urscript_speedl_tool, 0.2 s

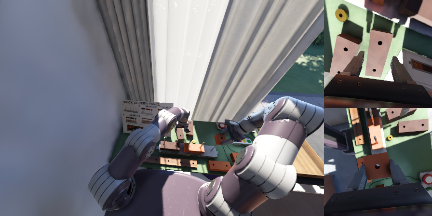R 380 653 328, -36 93 3, 9 0 100, 55. L 151 817 485, 0 100 0, -100 0 -7, 68. Base. Camera 888, 0 74 67, 100 0 0

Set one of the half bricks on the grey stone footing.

speedl(in_tool([-0.020, -0.002, 0.049, 0.01, 0.04, 0.00]), a=5) # right
rq_move(135) # right
speedl(in_tool([0.000, 0.000, 0.000, 0.00, 0.00, 0.00]), a=5) # left
rq_move(71) # left
set_base([0.000, 0.000, 0.00])
